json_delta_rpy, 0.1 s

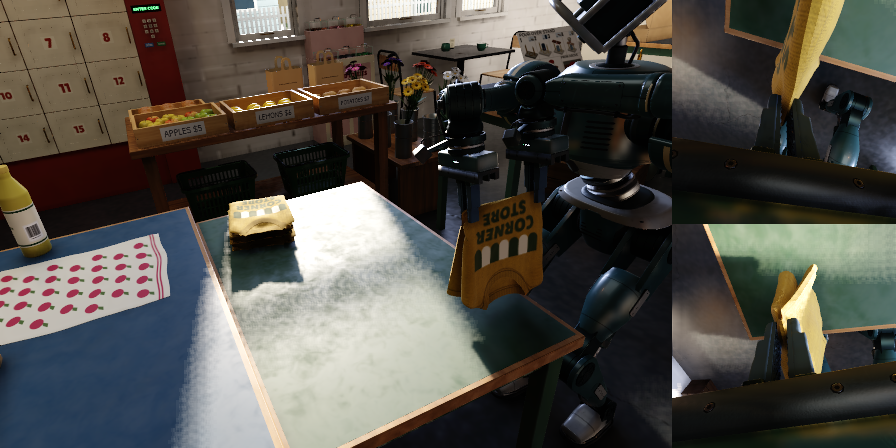R 528 118 227, -1 18 -98, 0 -98 -18, 8. L 364 121 226, 1 17 -99, 0 -99 -17, 8. Base. Camera 1047 688 618, -35 -81 -47, -90 43 -7

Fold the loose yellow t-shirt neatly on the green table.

{"right": {"grip": 0.06}}
